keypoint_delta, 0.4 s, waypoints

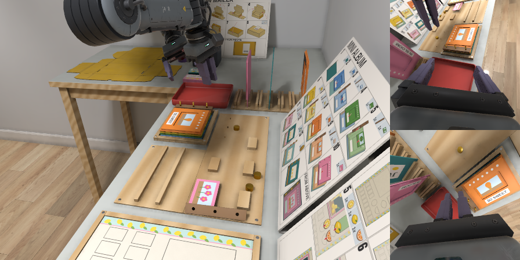R 26 332 851, 21 98 5, -68 18 -71, 18. L -60 357 1004, 23 55 -80, -91 40 2, 94. Base. Camera 463, -3 52 86, 100 5 0

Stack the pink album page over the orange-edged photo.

R530467513497494532532496513 L500499498500502503500500501 B500500500
